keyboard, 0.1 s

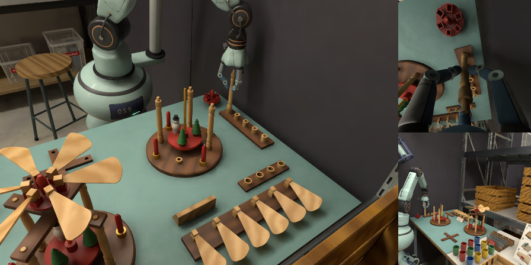R 142 500 919, 1 100 0, 98 -1 -21, 16, tips 0 -16 147, 14 8 147, -14 8 147. Base. Camera 1432, 2 62 78, 100 -4 0

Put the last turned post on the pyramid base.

> x16 thumb 0 2 0 index -3 -2 0 middle 3 -1 -1
